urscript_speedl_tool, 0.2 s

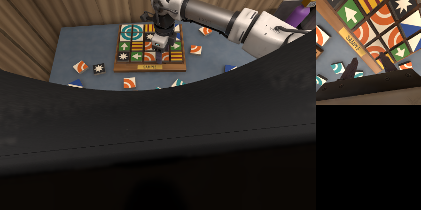R 20 502 455, 0 100 1, 40 -1 92, 64. Base. Head -6 66. Camera 574, 0 91 41, 100 0 0

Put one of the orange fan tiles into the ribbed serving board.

speedl(in_tool([-0.086, 0.213, -0.002, -0.01, -0.03, 0.39]), a=5)
rq_move(106)
set_base([0.000, 0.000, 0.00])
set_head([0.00, 0.00])
